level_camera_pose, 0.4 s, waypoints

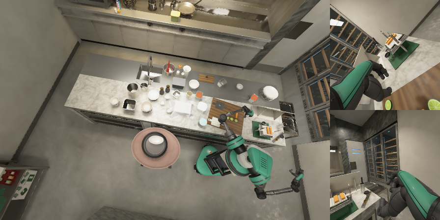R 1537 1605 -38, 13 55 83, 86 -48 18, 27, tips 17 18 107, 16 76 108, 6 44 74, -10 40 66, -22 39 60. L 1235 1736 637, 21 97 11, -94 17 31, 30, tips 15 -24 124, 24 -69 125, 6 -69 125, -10 -40 66, -21 -39 59. Base. Camera 1925, 5 93 37, 100 -5 0
R884901240513555583586452518027t500500500i500500500m500500500r500500500l500500500 L809934409521597511406517531030t500500500i500500500m500500500r500500500l500500500 B500500500

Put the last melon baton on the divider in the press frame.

R884901241513555583586452518027t501500500 L793964420522597513408516535029m500501500
